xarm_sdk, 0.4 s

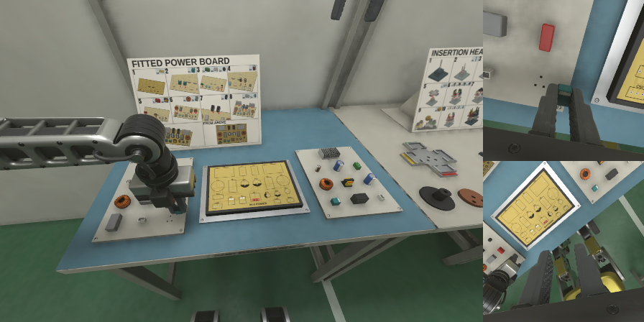R 382 -147 411, 0 0 -100, -41 -91 0, 26. L 339 141 52, 0 0 -100, 6 -100 0, 14. Base. Head -2 46. Camera 121 -4 430, 70 -3 -72, -4 -100 0
right.set_servo_cartesian([382.4, -147.1, 410.6, 179.9, -0.2, -24.1])
right.set_gripper_position(200)
left.set_servo_cartesian([339.2, 140.7, 51.7, -179.9, 0.1, 3.3])
left.set_gripper_position(110)
base.move(0.0, 0.0, 0.0)
head.move(-2.4, 45.7)

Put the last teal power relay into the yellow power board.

right.set_servo_cartesian([374.9, -187.8, 316.3, 179.9, -0.2, -45.6])
left.set_servo_cartesian([349.8, 98.1, 60.3, -180.0, 0.1, 3.3])
left.set_gripper_position(0)
base.move(-0.2, 0.0, 0.0)
